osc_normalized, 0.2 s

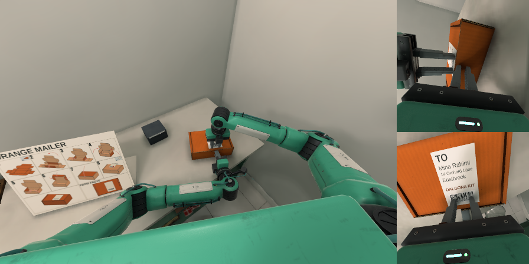R 532 -169 85, 1 0 -100, -1 -100 0, 30. L 492 -169 59, 96 -2 -28, -28 0 -96, 10. Base. Head -9 49. Camera 131 -14 673, 65 -10 -75, -15 -99 0

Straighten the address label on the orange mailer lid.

[0.002, 0.002, -0.002, 0.000, 0.000, 0.000, 0.45, 0.000, 0.000, 0.000, 0.000, 0.000, 0.000, 0.82, 0.000, 0.000, 0.000, 0.000, 0.000]
